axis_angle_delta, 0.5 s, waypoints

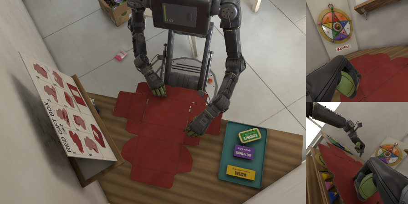R 383 -22 857, 44 44 -79, 54 57 62, 0, tips 21 44 80, 17 47 124, 6 43 74, -10 40 66, -22 39 60. L 569 133 912, 25 -55 -80, -89 19 -41, 0, tips 21 -44 80, 18 -47 124, 6 -44 75, -10 -40 66, -22 -39 60. Base. Camera 1025 225 2315, -37 -19 -91, -25 96 -9

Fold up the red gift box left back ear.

right position: 0.0 0.0 -0.4; rotation: 0.96 -0.20 -0.20 0.1; thumb: 0.0 0.0 0.0; index: 0.0 0.1 0.0; middle: 0.0 0.0 0.0; ring: 0.0 0.0 0.0; little: 0.0 -0.1 0.0
left position: 4.3 3.9 1.0; rotation: -0.51 0.64 0.57 21.8; thumb: 0.1 -0.1 0.1; index: -0.1 -0.1 0.1; middle: 0.0 0.0 0.0; ring: 0.0 0.0 0.0; little: 0.0 0.0 0.0
base: 0.0 0.0 0.0
